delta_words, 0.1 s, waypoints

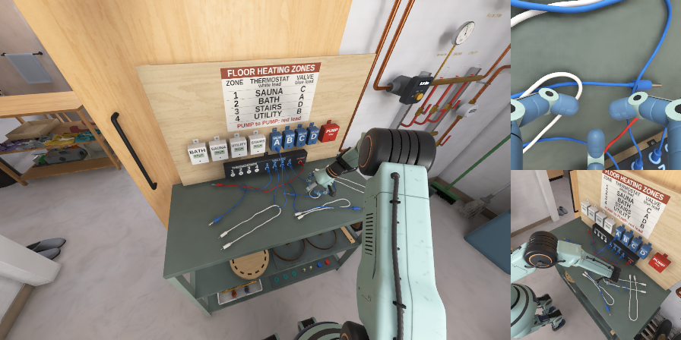R 273 646 581, -42 90 16, -84 -44 32, 32, tips 0 -27 135, 19 11 132, -19 11 133. Base. Camera 685, 0 66 75, 100 0 0

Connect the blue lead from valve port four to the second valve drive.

R right 0 tipaway 0 close 3t500505498i501500500m500500500 B500500500
